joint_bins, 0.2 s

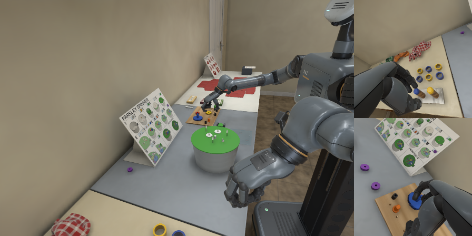R joints -1 63 -11 116 49 -57 21, 537 -357 74, -1 1 -100, 98 19 -1, 30, tips 17 15 108, 27 78 109, 6 44 74, -13 40 66. L joints 97 125 -101 100 -80 52 -173, 475 519 289, -1 -1 -100, -97 -25 1, 23, tips 16 -27 124, 25 -67 125, 6 -67 125, -13 -40 66. Torso joints 693. Base. Camera 565 835 662, 15 -87 -47, -99 -13 -7

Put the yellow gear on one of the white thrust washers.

124 123 133 114 116 130 143 78 128 128 128 128 128 128 128 128 128 128 128 128 128 128 128 128 128 128 128 62 128 128 128 128 128 128 128 128 128 128 128 128 128 128 128 128
